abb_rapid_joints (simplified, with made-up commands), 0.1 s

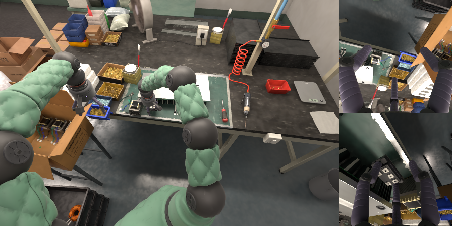R joints 14 46 12 78 -38 39 -29, 619 -331 852, 8 -9 -99, -68 73 -12, 64. L joints -26 45 1 70 -19 74 33, 590 -37 1123, 0 0 -100, 0 100 0, 102. Torso joints 254. Camera 35 -46 1715, 46 -34 -82, -60 -80 0
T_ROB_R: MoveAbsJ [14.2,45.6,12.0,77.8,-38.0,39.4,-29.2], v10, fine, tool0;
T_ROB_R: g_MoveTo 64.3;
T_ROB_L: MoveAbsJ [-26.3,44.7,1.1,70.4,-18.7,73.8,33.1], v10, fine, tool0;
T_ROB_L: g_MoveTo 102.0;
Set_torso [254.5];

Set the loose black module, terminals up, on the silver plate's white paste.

T_ROB_R: MoveAbsJ [12.1,39.7,10.5,80.7,-34.8,43.7,-32.8], v300, fine, tool0;
T_ROB_R: g_MoveTo 48.9;
T_ROB_L: MoveAbsJ [-26.3,44.8,1.1,70.3,-18.8,73.7,33.2], v10, fine, tool0;
